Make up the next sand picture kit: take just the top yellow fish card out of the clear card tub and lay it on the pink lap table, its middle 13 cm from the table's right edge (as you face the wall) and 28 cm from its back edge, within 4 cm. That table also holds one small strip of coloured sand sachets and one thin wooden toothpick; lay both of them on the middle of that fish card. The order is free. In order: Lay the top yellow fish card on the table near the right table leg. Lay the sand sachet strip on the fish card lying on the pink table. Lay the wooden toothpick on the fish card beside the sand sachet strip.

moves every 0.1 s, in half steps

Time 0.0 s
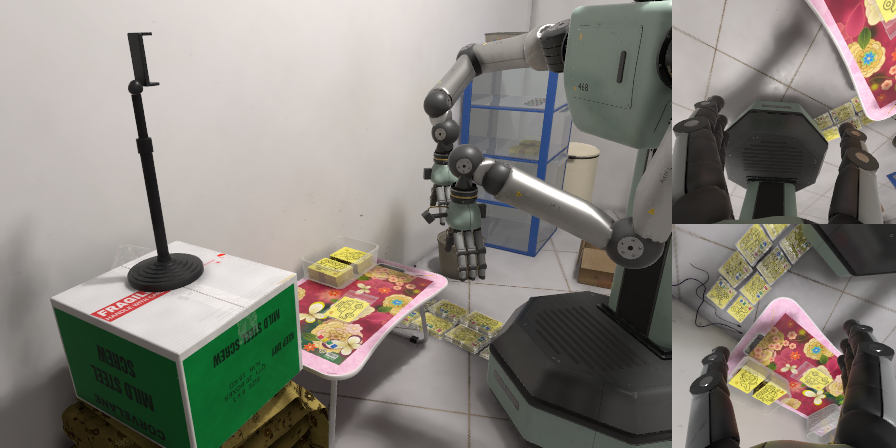C521 R577629599500600500514500401126t500425645i523574647m500574647r477574647e609528658 L571628516500600501486499599126t500576645i523426647m500426647r477426647e641599467

R502498500 L502498498
R492490503500494500500t500503500i500496500m500496500r500496500 L500494496500500504500
R479478509500486500500t500507500i500493500m500493500r500493500 L499488492499500510500
R463466516500482500500t500510500i500490500m500490500r500490500 L497480486499500512500
R448454523500482500500t500506501i500501500m500501500r500501500 L493474480499500512500
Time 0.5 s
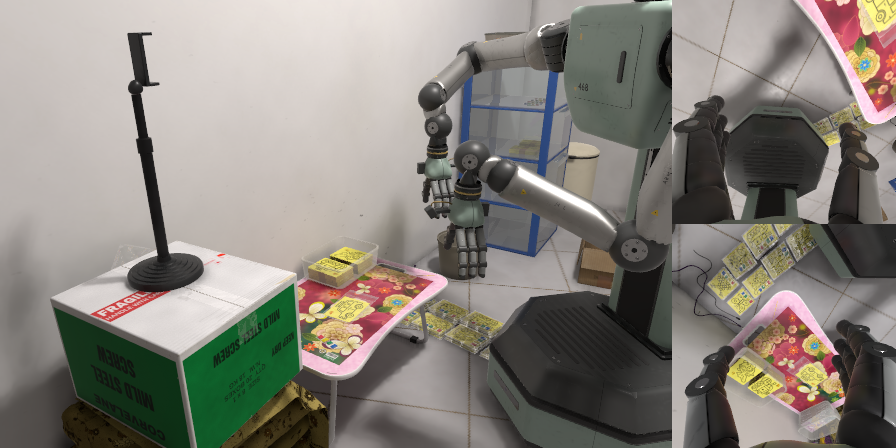C521 R572625601500600499523499403118t500431646i523566647m500566647r477566647e609527658 L570626514494600500486499599126t500576645i523426647m500426647r477426647e641600464

R438444528500480500500t500508502i500497501m500497501r500497501 L492470475497500512500
R434440530500480500500t500497499i500499499m500499499r500499499 L492466475497500512500
R432438530500480498500t500500498 L490464473499500512500
R430436531500480498500t500501498i500497499m500497499r500497499e477472490 L490464473499500512500
R430436531500480500500t500503499i500497500m500497500r500497500e471460488 L490464473499500514500
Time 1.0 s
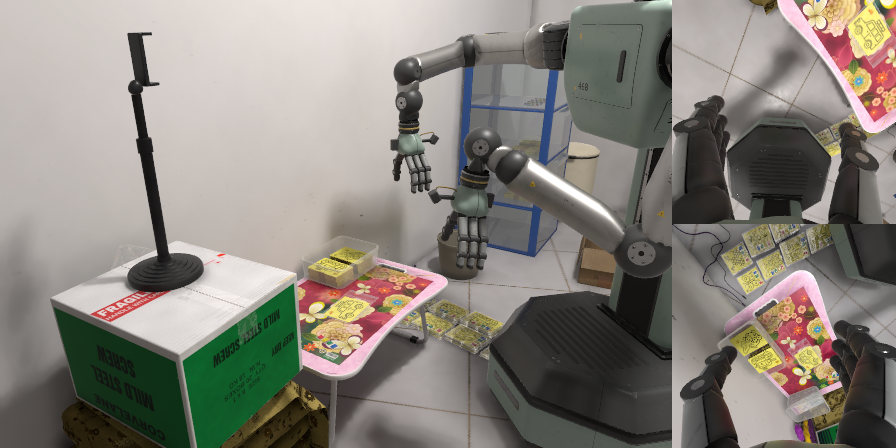C521 R553609609501600498541498409112t500434645i523564646m500564646r477564646e605521657 L567617507483598498486499599126t500576645i523426647m500426647r477426647e639599456

R432438532500482500500t500507502i500495501m500495501r500495501e469458486 L492464473497500514500
R430436529500482500500t500518503i500489502m500489502r500489502e465452480 L492464473497500512500e493496484
R432436530500482500500t500501500i500499500m500499500r500499500e464444476 L490466473499500512500e493494478
R430436531500480500500t500504500i500498500m500498500r500498500e462444469 L492466473499500512500e492492473
R428436531500480500500t500492498i500505499m500505499r500505499e458444463 L492464471497500512500
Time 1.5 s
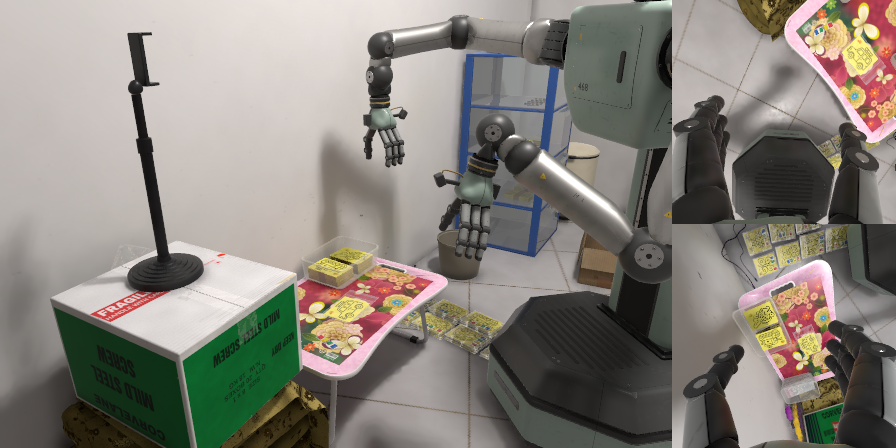C521 R532590619502600498559497419098t500442646i523558647m500558647r477558647e597507651 L564607499470595496486499599126t500576645i523426647m500426647r477426647e637597449

R430436531500480500500e457446457 L492466475497500512500
R432436532502480500500e455448451 L491472477499500514500
R436442528502482500500e457452447 L493476482499500514500
R442448524500482500500e456462443 L497484486499500512500
R455456519500480500500e463470447 L499490492499500510500
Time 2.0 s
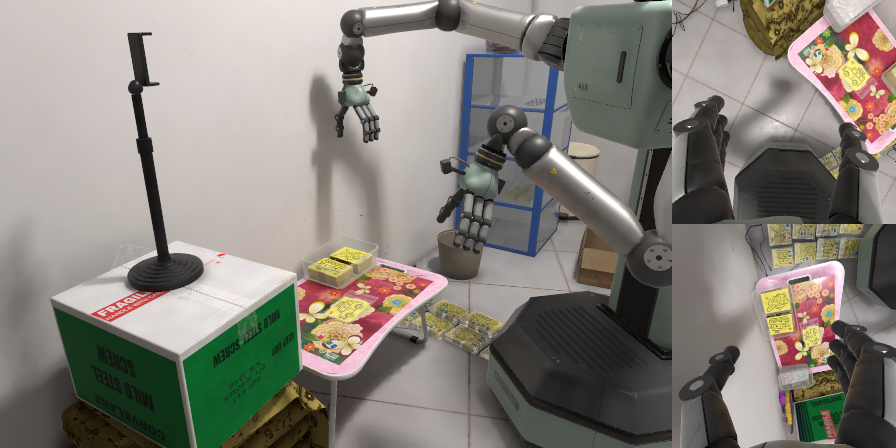C521 R514575627503600497573496431106t500437645i523561647m500561647r477561647e585494637 L562600495459591495486499599126t500576645i523426647m500426647r477426647e637595442

R469468514500480502500e469478458
R481480509500486502500
hold
hold
L502498500
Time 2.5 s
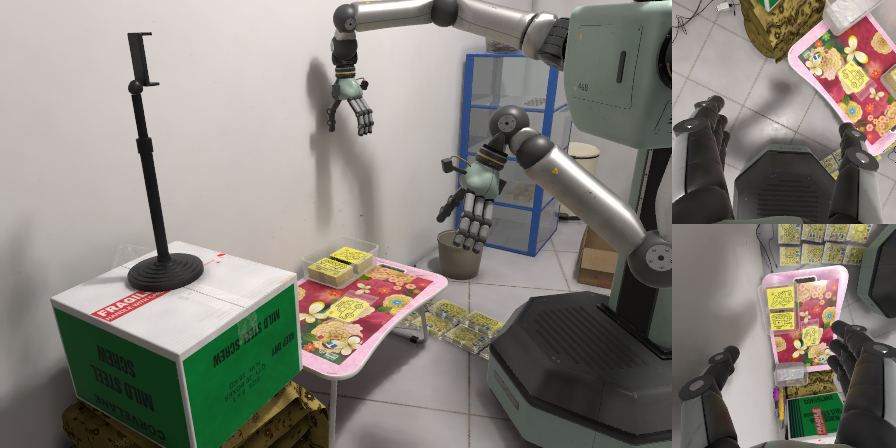C521 R510572629502600498578497438106t500437645i523561647m500561647r477561647e581491632 L562600494458590495486499599126t500576645i523426647m500426647r477426647e637595440

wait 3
R506496496 L502498498
hold
hold
L502498498
hold
hold
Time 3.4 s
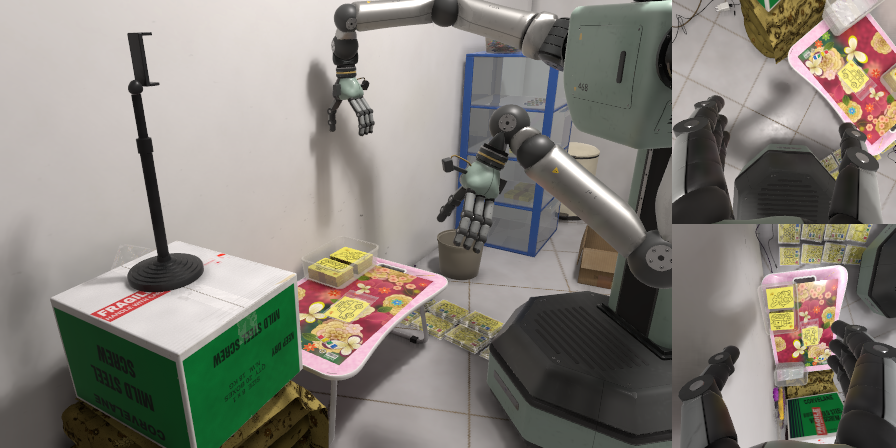C521 R511572628502600498578497438106t500437645i523561647m500561647r477561647e582490632 L562600494458590495486499599126t500576645i523426647m500426647r477426647e637595440

R502502500 L502504500
R502510500e494512494 L502510500e498512504
R502516498e495520492 L502516498e498522504
R502522498e494528494 L500522498e498528504
R502526498e494532496 L500528500e498530502
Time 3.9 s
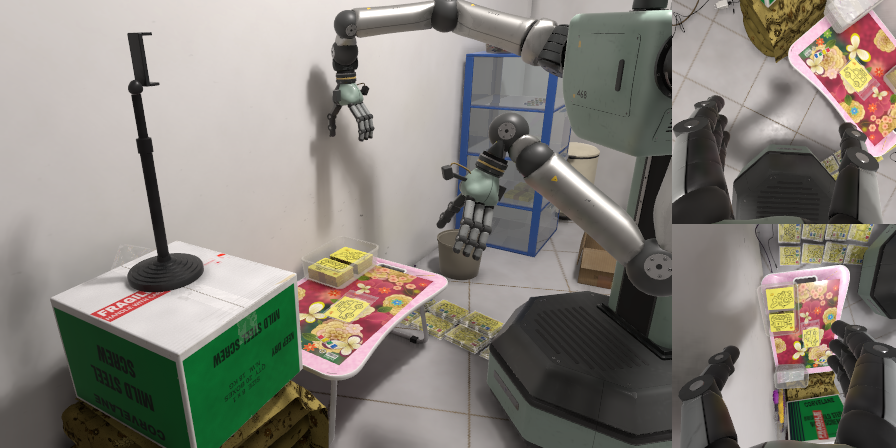C521 R510577628502600498578497438106t500437645i523561647m500561647r477561647e582494632 L562605494458590495486499599126t500576645i523426647m500426647r477426647e637599440

R502536498e494540496 L502538500e498538502
R502540498e496544496 L502542498e500542502
R502546498e496548496 L502546498e502544502
R502550498e494550498 L502552498e504544500
R502548500e496548498 L502550500e504544500
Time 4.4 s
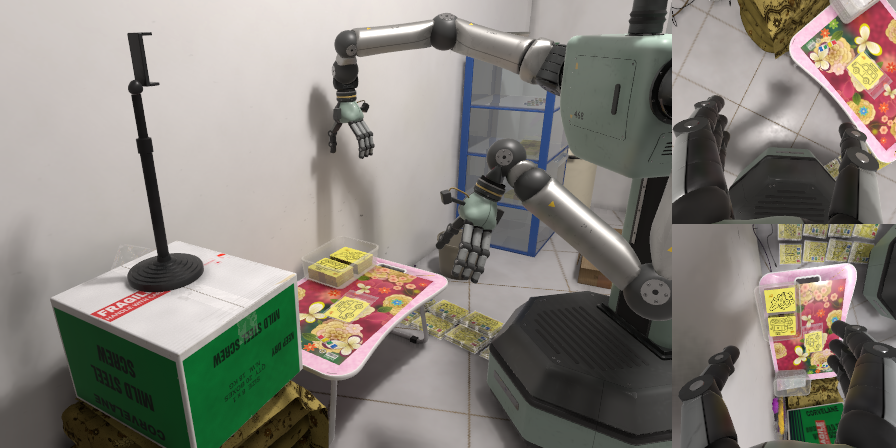C521 R510590628502600498578497438106t500437645i523561647m500561647r477561647e581506632 L562618494458590495486499599126t500576645i523426647m500426647r477426647e638610440

R502540500e496544496 L500542500e500542502
R502536498e496542496 L502536498e498540504
R502540498e496544496 L502542498e500542502
R502542498e496546496 L502544498e500544502
R502542498e496546496 L502544498e500544502
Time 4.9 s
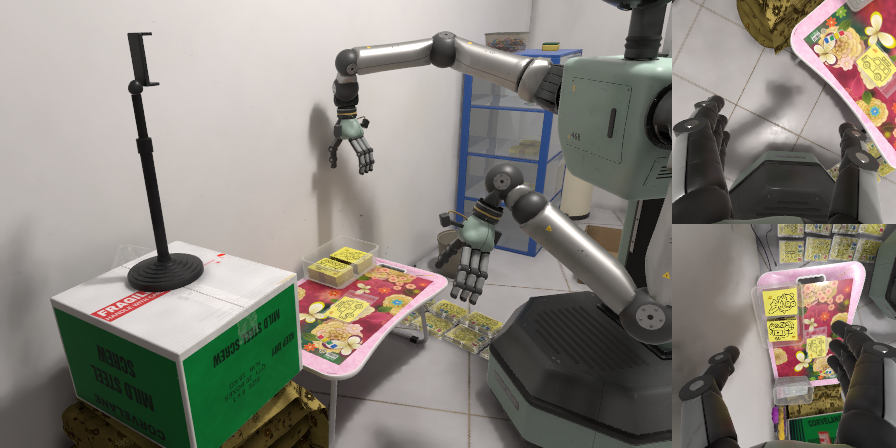C521 R510602628502600498578497438106t500437645i523561647m500561647r477561647e582518632 L562630494458591495486499599126t500576645i523426647m500426647r477426647e638622440

R502540498e496544496 L500542500e500542502
R502538498e496544496 L500540500e498542504
R502540500e496544496 L502540500e500542504
R502540500e496544496 L502540498e500542502
R502536498e496542496 L502538498e498542502
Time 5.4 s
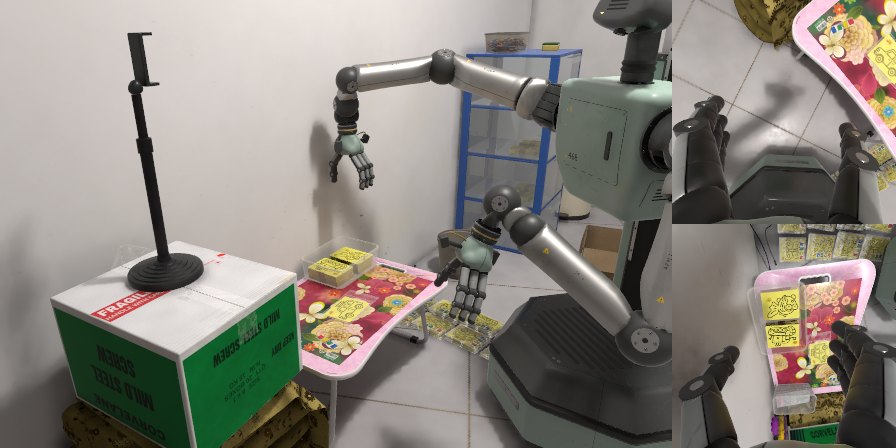C521 R510614628502600498578497438106t500437645i523561647m500561647r477561647e582530632 L562642494458590495486499599126t500576645i523426647m500426647r477426647e638634440

R502538498e496544496 L500538500e498542504
R502538498e496544496 L500538500e498542504
R502542500e496546496 L502542498e500542502
R502542500e496544496 L502544498e502542500
R502538500e496542496 L500542500e500542502
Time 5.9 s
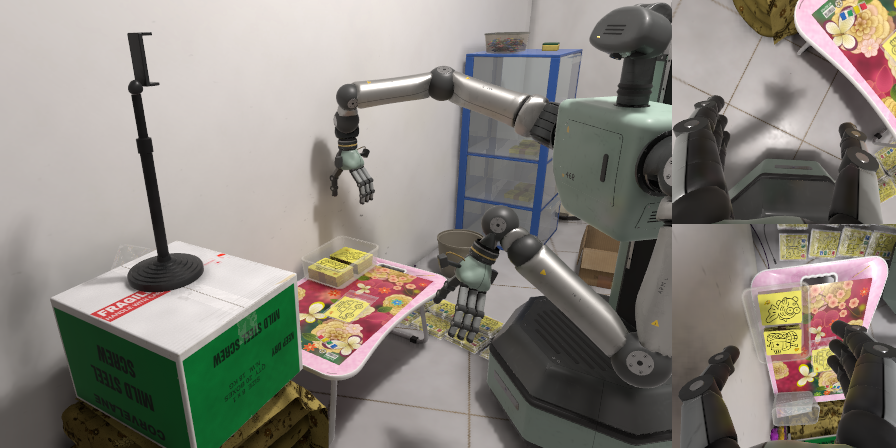C521 R511626628502600498578497438106t500437645i523561647m500561647r477561647e582542632 L562653494458590495486499599126t500576645i523426647m500426647r477426647e638646440

R502538498e496544496 L500542500e500542502
R502536498e496542496 L502538500e498542504
R502540498e496544496 L502540500e498542502
R500538498e494544496 L500538500e500542502
R502540500e494544496 L500540498e500542502
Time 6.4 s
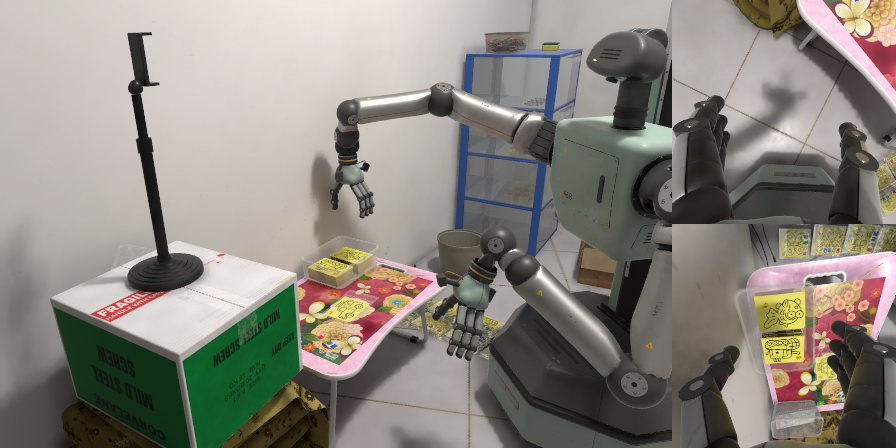C521 R510636628502600498578497438106t500437645i523561647m500561647r477561647e581554632 L562664494458590495486499599126t500576645i523426647m500426647r477426647e638658440

R502540500e496544496 L502542498e500542502
R502542498e496546496 L502544500e500544502
R502540498e496544496 L500542500e500544502
R502540500e496546496 L500542500e500542502
R500538500e496544496 L500538498e500540502
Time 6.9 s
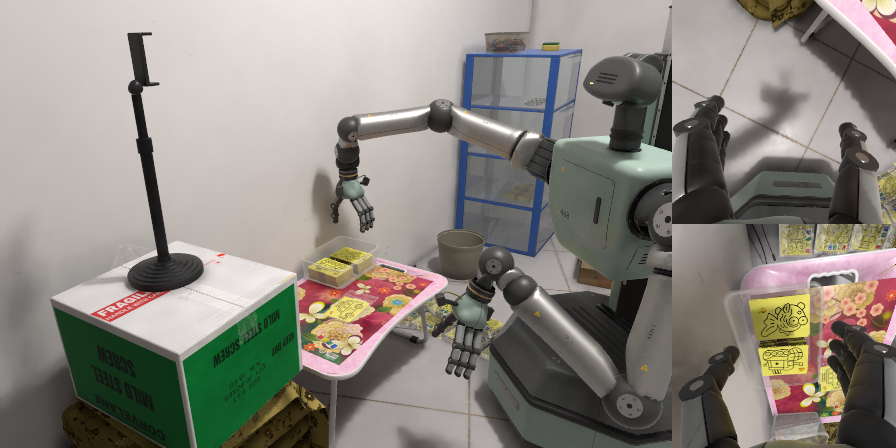C521 R511648628502600498578497438106t500437645i523561647m500561647r477561647e581566632 L562676494458590495486499599126t500576645i523426647m500426647r477426647e638670440

R502540500e496542496 L502540498e500540502
R502540498e496544496 L502542500e500542502
R502536498e496542496 L500538500e498542504
R502532500e496540496 L500534500e496542506
R500524500e496536494 L502526500e494538506
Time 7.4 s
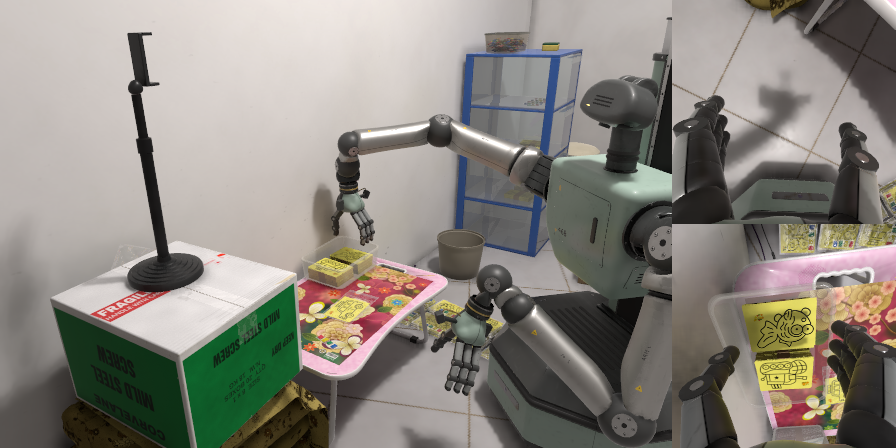C521 R511660628502600498578497438106t500437645i523561647m500561647r477561647e582577632 L562688494458591495486499599126t500576645i523426647m500426647r477426647e637681440

R500516498e496526494 L500518500500500500500e496526504
R502510498e496516496 L500512500e498514502
hold
hold
R502500500
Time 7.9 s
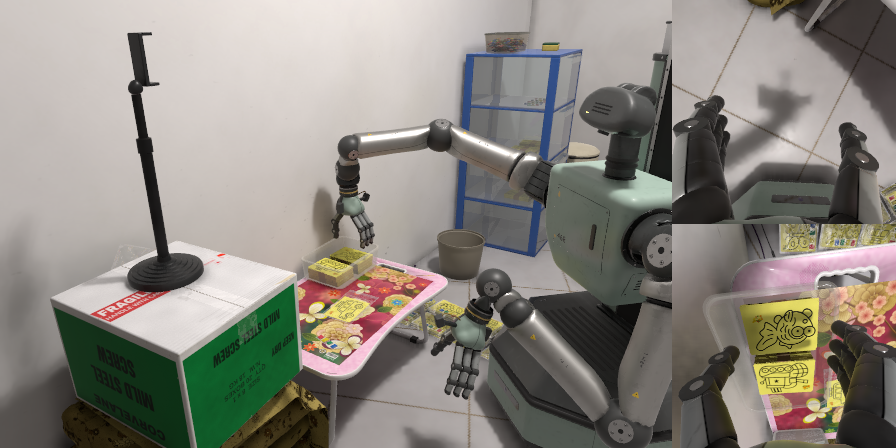C521 R511661628502600498578497438106t500437645i523561647m500561647r477561647e582580632 L562690494458591495486499599126t500576645i523426647m500426647r477426647e636685441

hold
hold
R500518500500498500500
R498538504
R498548504
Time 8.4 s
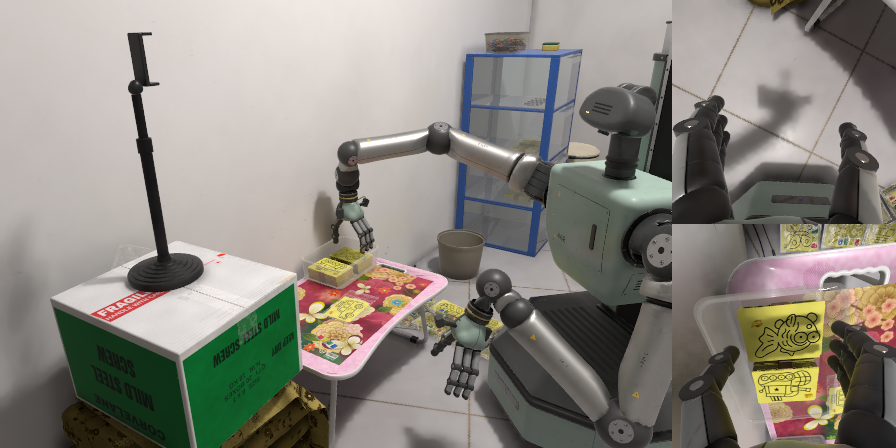C521 R510666629503600498579496438106t500437645i523561647m500561647r477561647e581583632 L562690494458591495486499599126t500576645i523426647m500426647r477426647e636685441

R500542500502498500500
R502526498
hold
hold
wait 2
R500498500
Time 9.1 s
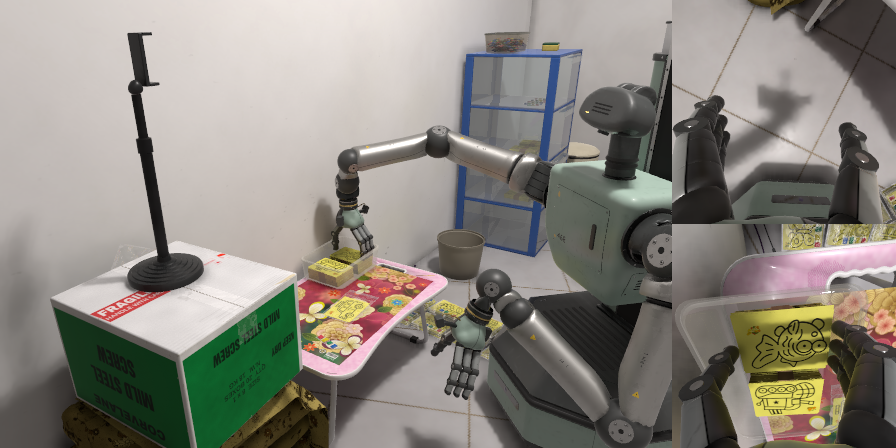C521 R510672629503600498579497439106t500437645i523561647m500561647r477561647e580585633 L562690494458591495486499599126t500576645i523426647m500426647r477426647e637685441

R498496500
hold
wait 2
R500500500
R500500500498500500500
R500500500
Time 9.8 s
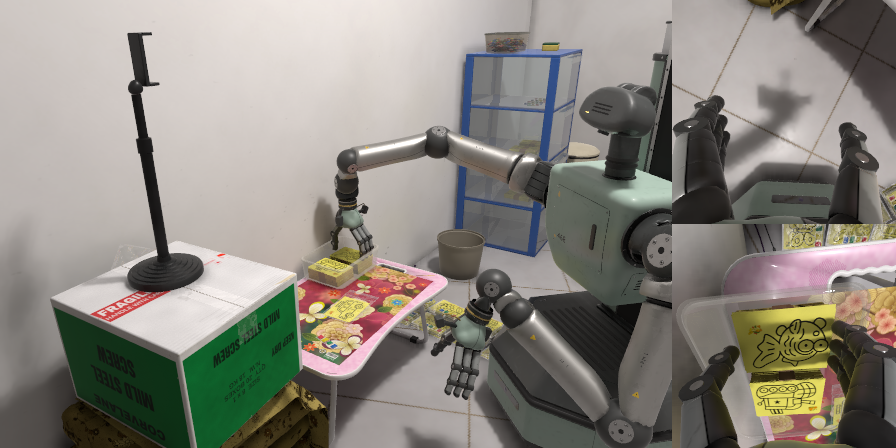C521 R510672629503600498579497439106t500437645i523561647m500561647r477561647e580586632 L562690494458591495486499599126t500576645i523426647m500426647r477426647e637685441

R500500500
R500502500
R500502500
R500502500
R500502500
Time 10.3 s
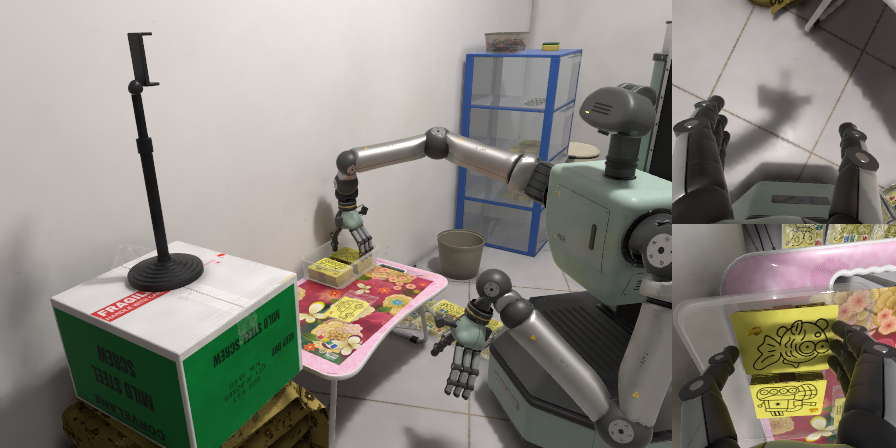C521 R509674629503600497579496439106t500437645i523561647m500561647r477561647e580586632 L562690494458591495486499599126t500576645i523426647m500426647r477426647e637685441

R500502498
R502502498
R502498500
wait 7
Rm500501500
Rr500501500
Ri500501500
hold
Rt500502500i500499500m500499500r500499500
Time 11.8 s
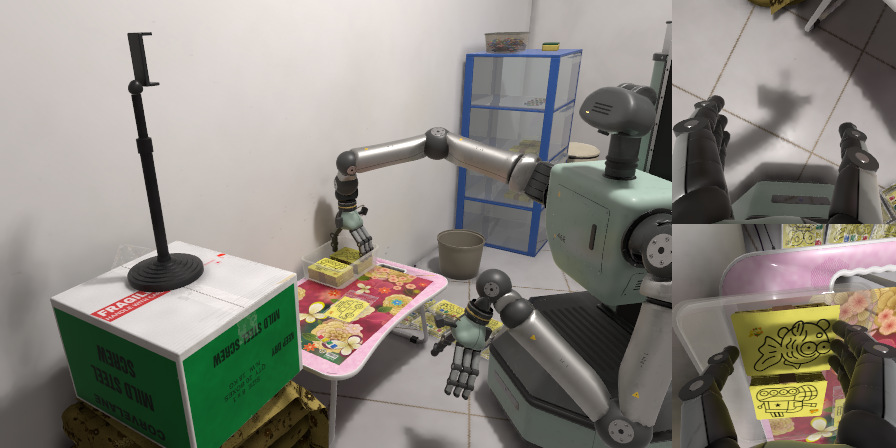C521 R510674629503600497579496439107t500437645i523562647m500562647r477562647e580586632 L562690494458591495486499599126t500576645i523426647m500426647r477426647e637685441

R498498500t500506500i500495500m500495500r500495500
R496498502t500509500i500491500m500492500r500492500
R496500504t500511500i500489500m500489500r500489500
R498500504i500488500m500488500r500488500
R498500504t500501500i500499500m500499500r500499500
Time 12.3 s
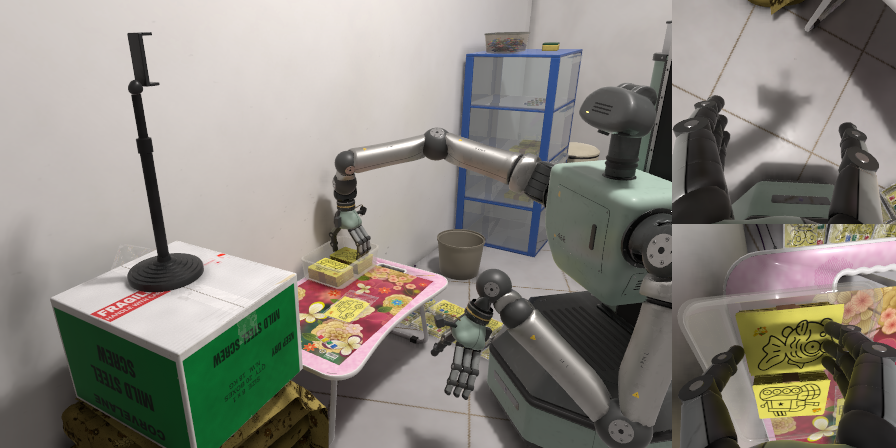C521 R508674630503600497579496439091t500444645i523552646m500552646r477552646e579587631 L562690494458591495486499599126t500576645i523426647m500426647r477426647e637685441

R498500504t500502501i500498501m500498501r500498501
R496500504t500507501i500496500m500497500r500496500
Rt500509501i500494500m500494500r500494500
R496500504t500508500i500494500m500494500r500494500
R496500504t500499499i500498500m500498500r500498500
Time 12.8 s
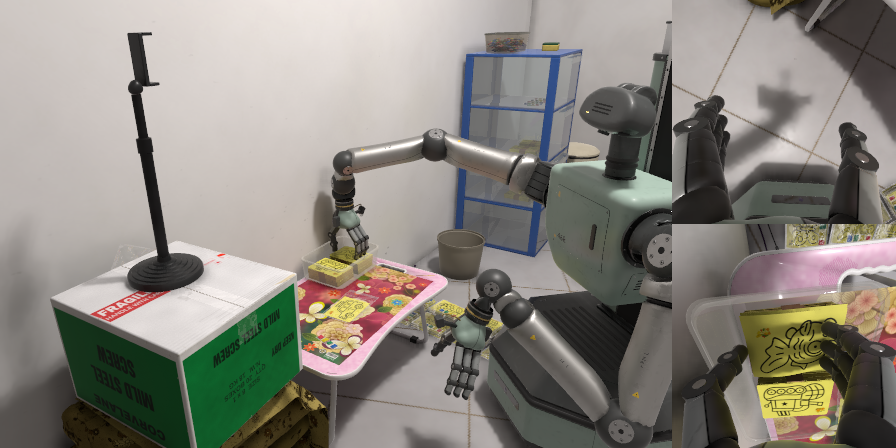C521 R507674631503600497579496439085t500448646i523550646m500550646r477550646e577587629 L562690494458591495486499599126t500576645i523426647m500426647r477426647e637685441

R496500504i500496500m500496500r500496500
R496500504t500501500i500498500m500498500r500498500
Rt500507500i500496500m500496500r500496500
R500498500t500511500i500494500m500494500r500494500
R500494500t500511500
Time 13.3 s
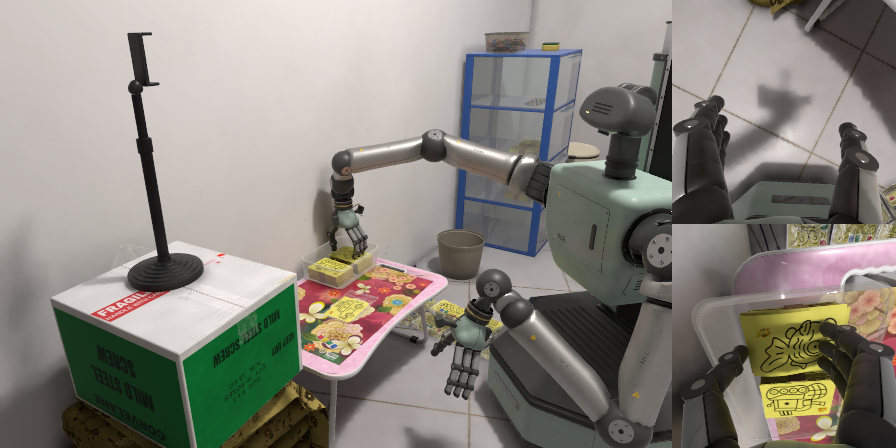C521 R506673632503600497579496439078t500451645i523546646m500546646r477547646e577587628 L562690494458591495486499599126t500576645i523426647m500426647r477426647e637685441

R500490500t500510500i500494500m500494500r500494500
R500482498t500507500i500495500m500495500r500495500
R500476498t500497500i500502500m500502500r500502500
R502474498
R502482500
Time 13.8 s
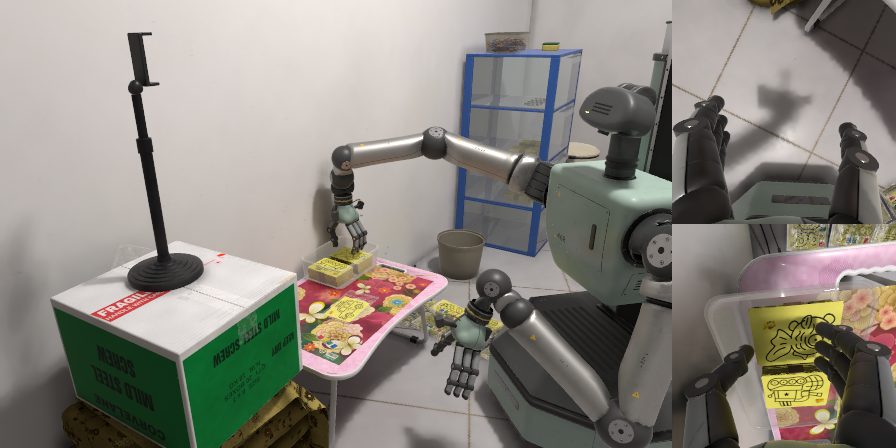C521 R506669632503600497579496439071t500455645i523543646m500544646r477544646e577585628 L562690494458591495486499599126t500576645i523426647m500426647r477426647e637685441

Ri500502500
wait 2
R502498498t500496500i500504500m500504500r500504500
R504500496t500493500i500508500m500507500r500507500
R506502494t500490500i500510500m500510500r500510500
R506504494t500488500i500511500m500511500r500511500
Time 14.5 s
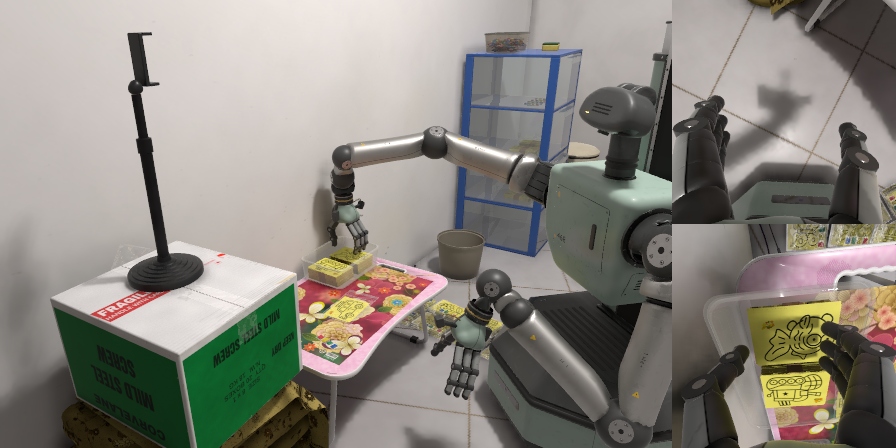C521 R507669631503600498579496439086t500448645i523551647m500551646r477551646e578585629 L562690494458591495486499599126t500576645i523426647m500426647r477426647e637685441

R506502496t500489500i500510500m500510500r500510500
R506502496
R506502494
R506504494
R506504494
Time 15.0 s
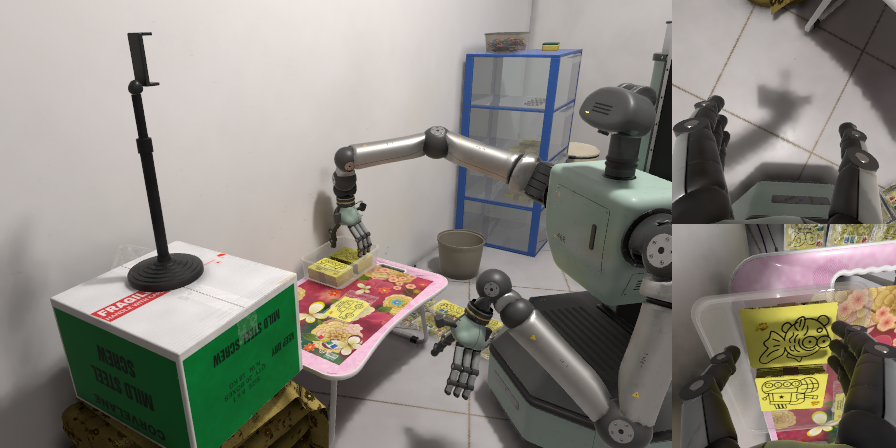C521 R508671630503600498579496439105t500438645i523561647m500561647r477561647e579585631 L562690494458591495486499599126t500576645i523426647m500426647r477426647e637685441

R506502496502500500500
R506502496
R506502496
R504502496
R502502498
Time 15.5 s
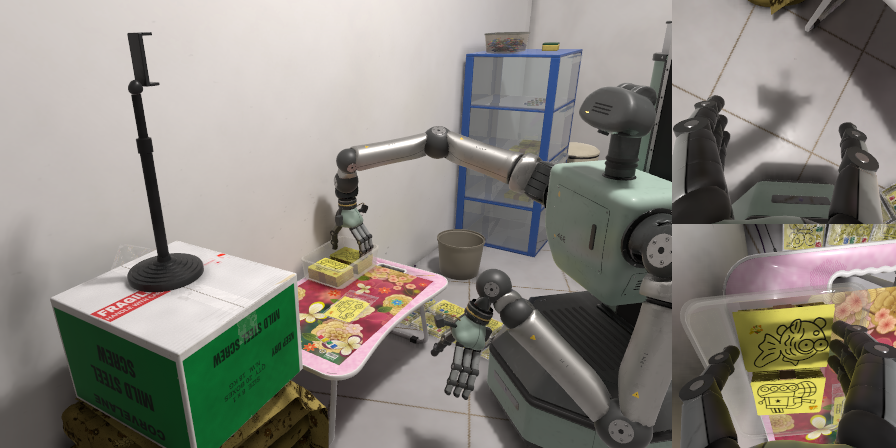C521 R510672629503600498579497439106t500437645i523561647m500561647r477561647e580586632 L562690494458591495486499599126t500576645i523426647m500426647r477426647e637685441

R500502498
R500502500
R502502498
R502502498
R500502500
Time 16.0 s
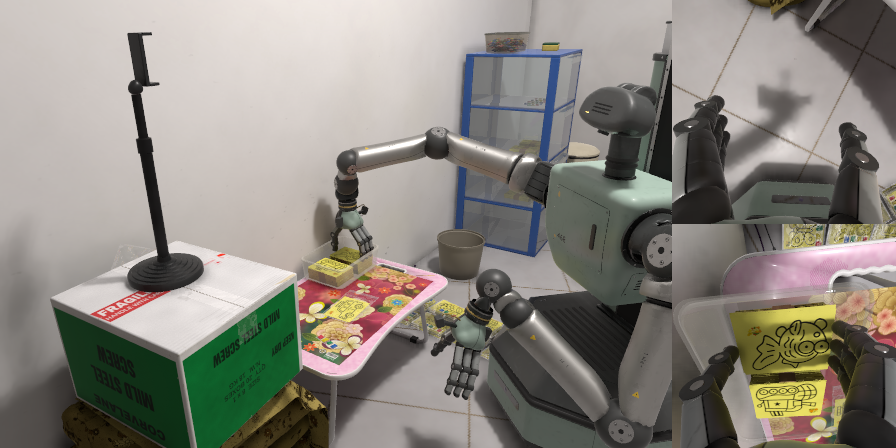C521 R510673629503600498579497439106t500437645i523561647m500561647r477561647e580586632 L562690494458591495486499599126t500576645i523426647m500426647r477426647e637685441

R500502500
R502502498
R502498500
hold
Rt500501500
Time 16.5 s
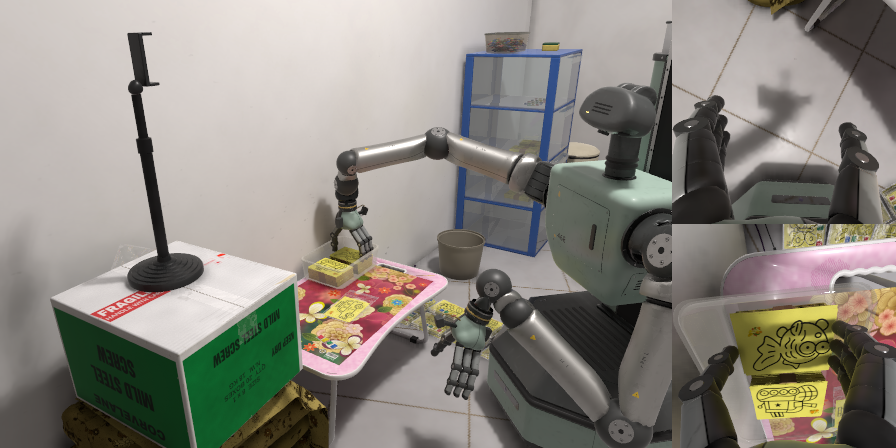C521 R509674629503600498579497439107t500437645i523561647m500561647r477561646e580587632 L562690494458591495486499599126t500576645i523426647m500426647r477426647e637685441

hold
hold
R500498498
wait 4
R500498500t500502500i500498500m500498500r500497500
R498498502t500506500i500494500m500494500r500494500
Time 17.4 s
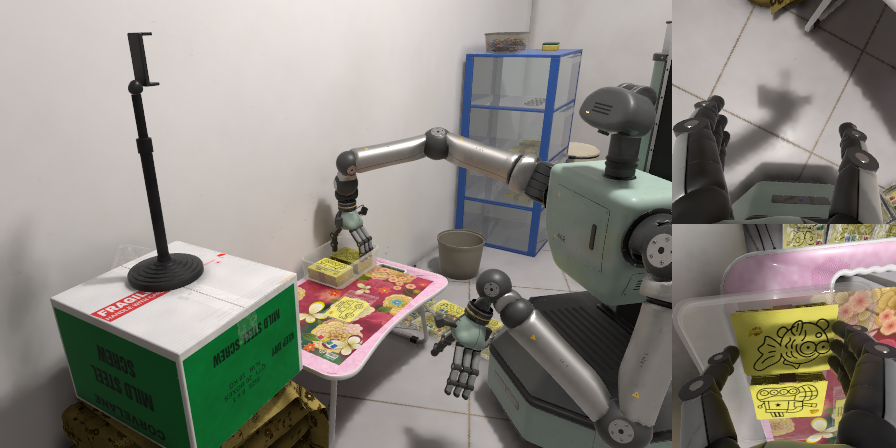C521 R509674629503600498579497439106t500437645i523561647m500561646r477561646e579587632 L562690494458591495486499599126t500576645i523426647m500426647r477426647e637685441

R496498504t500509500i500491500m500491500r500491500
R496498504500500502500t500511500i500489500m500489500r500489500
R498500504i500488500m500488500r500487500
R498500504t500499500i500499500m500499500r500498500
R496500504t500502501i500497501m500497501r500498501
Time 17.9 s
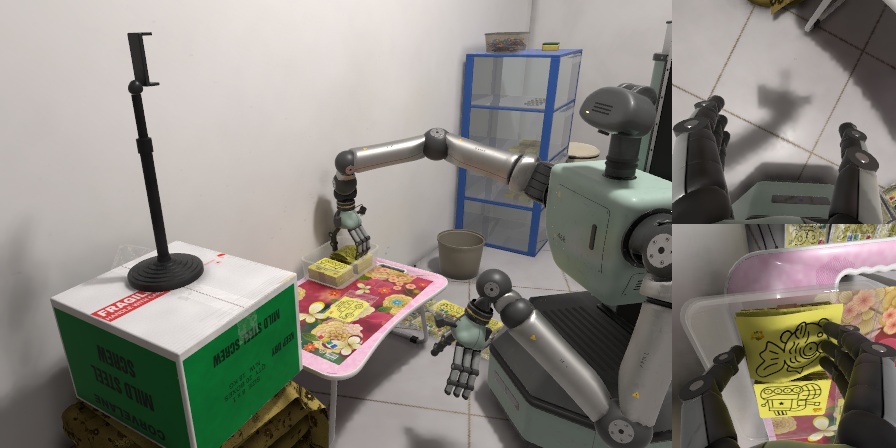C521 R508674630502600498579497439090t500443645i523552646m500551646r477551646e579587631 L562690494458591495486499599126t500576645i523426647m500426647r477426647e637685441

R496500504t500507501i500495501m500495501r500496501
R496500504t500510501r500493501
R496500504t500510500i500493500m500493500r500493500
R496500506t500508500i500494500m500494500r500494500
Rt500507500i500494500m500494500r500494500
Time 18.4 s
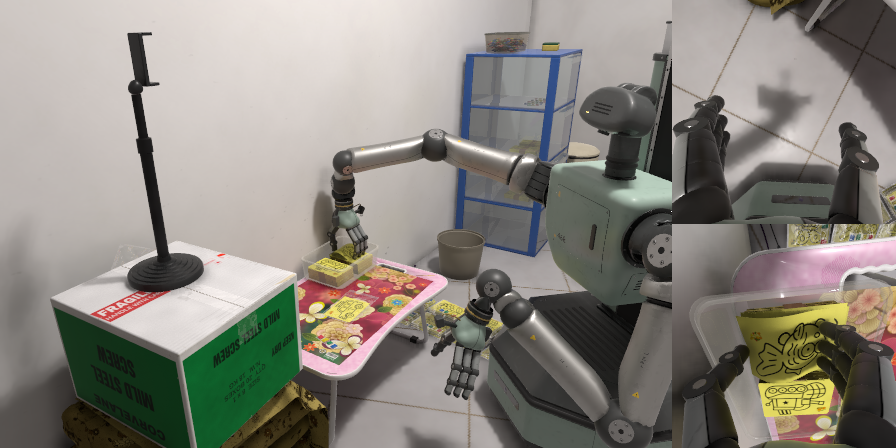C521 R507673631502600498579497439079t500450645i523547647m500547647r477547647e577587629 L562690494458591495486499599126t500576645i523426647m500426647r477426647e637685441

R498500504t500507500i500494500m500494500r500494500
R496500506t500507500i500494500m500494500r500494500
Rt500507500i500494500m500494500r500494500
Rt500507500i500494500m500494500r500494500
Rt500507500i500494500m500494500r500494500
Rt500507499i500494499m500494499r500494499
